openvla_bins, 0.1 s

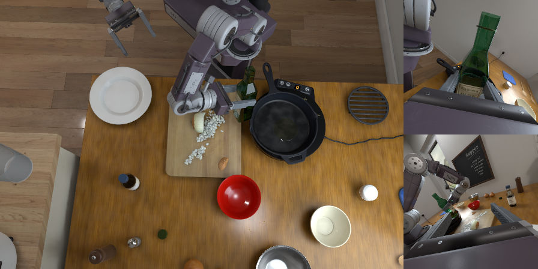R -228 -331 1073, 52 84 -16, -84 54 6, 110. L 161 -139 1055, 89 -14 44, 37 79 -49, 60. Camera 1224, 1 -27 -96

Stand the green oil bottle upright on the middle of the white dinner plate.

128 128 128 128 128 128 255 115 115 137 135 117 116 115
